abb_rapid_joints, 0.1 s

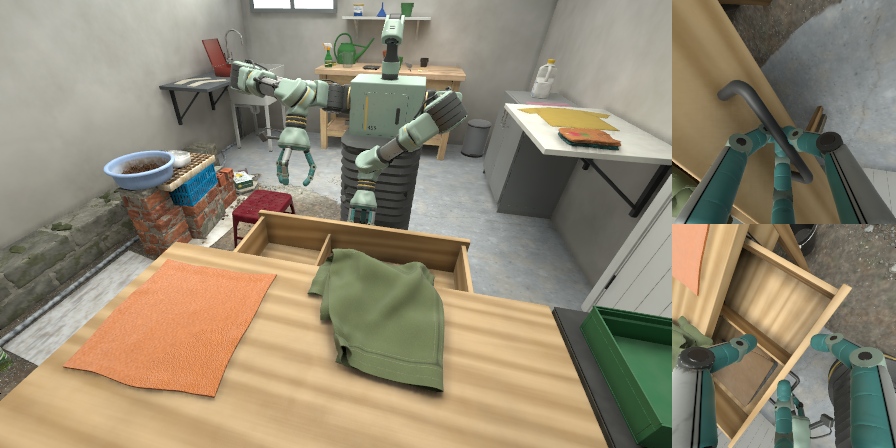R joints 114 45 -106 113 -124 89 42, 552 -215 948, 42 0 -91, -91 0 -42, 69, tips 0 -43 146, 37 21 146, -37 21 146. L joints 103 0 -131 112 -149 76 -72, 502 -9 748, 55 1 -84, -84 -1 -55, 0, tips 0 5 145, 5 -5 146, -5 -5 146. Torso joints 248. Base. Camera 1318 113 1358, -80 -20 -57, -25 97 1
T_ROB_R: MoveAbsJ [114.2,44.8,-105.6,112.5,-123.6,89.2,42.3], vmax, fine, tool0;
T_ROB_R: g_MoveTo 69.1;
T_ROB_R: Set_thumb [0.0,-42.9,146.4];
T_ROB_R: Set_index [36.8,21.1,146.5];
T_ROB_R: Set_middle [-36.7,21.2,146.3];
T_ROB_L: MoveAbsJ [103.3,-0.1,-130.9,112.1,-148.8,75.7,-71.9], vmax, fine, tool0;
T_ROB_L: g_MoveTo 0.0;
T_ROB_L: Set_thumb [0.0,4.7,144.9];
T_ROB_L: Set_index [4.6,-5.3,145.9];
T_ROB_L: Set_middle [-4.9,-5.0,145.6];
Set_torso [248.0];
Set_base [0.0,0.0,0.0];

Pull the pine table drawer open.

T_ROB_R: MoveAbsJ [114.3,44.9,-105.6,112.8,-123.7,89.3,42.4], vmax, fine, tool0;
T_ROB_R: g_MoveTo 69.6;
T_ROB_R: Set_thumb [0.0,-43.1,146.5];
T_ROB_R: Set_index [36.9,21.0,146.5];
T_ROB_R: Set_middle [-36.8,21.1,146.3];
T_ROB_L: MoveAbsJ [104.0,-1.0,-129.8,118.1,-149.1,78.9,-68.4], vmax, fine, tool0;
T_ROB_L: g_MoveTo 43.5;
T_ROB_L: Set_thumb [0.0,-21.9,124.0];
T_ROB_L: Set_index [-29.6,17.2,109.7];
T_ROB_L: Set_middle [29.0,16.8,110.5];
